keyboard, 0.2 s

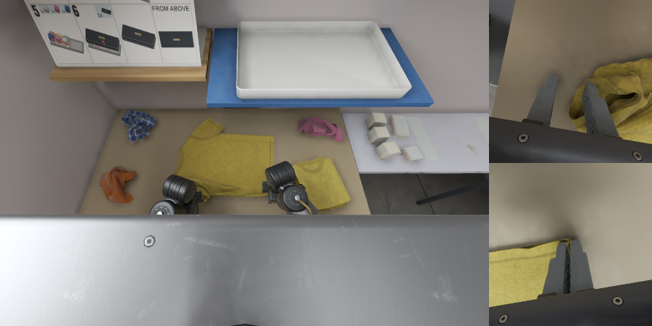R 110 740 218, 0 100 0, 0 0 -100, 3. L -193 739 174, 0 100 0, -18 0 98, 30. Base. Head 0 64. Camera 1520, 0 90 44, 100 0 0

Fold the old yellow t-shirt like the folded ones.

R> x3 L> d6 r1 s12
